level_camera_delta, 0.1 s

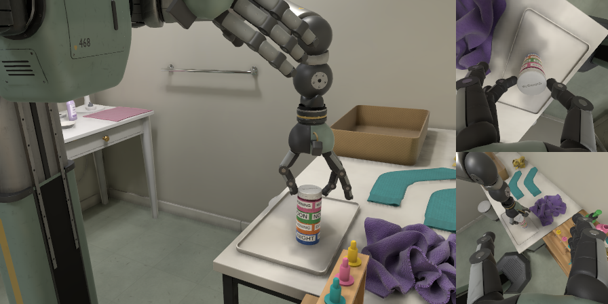R 47 29 534, 62 66 42, 48 10 -87, 126, tips 0 -75 145, 23 74 147, 0 74 147, -23 74 147. L 163 341 735, 1 100 -2, -99 1 16, 48, tips 0 34 144, 23 -78 145, 0 -32 147, -23 -78 145. Camera 473, -1 33 95, 100 4 0

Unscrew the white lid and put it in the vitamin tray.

R500500500 L500500500500502500499t500500500i500500500m500501499r500500500
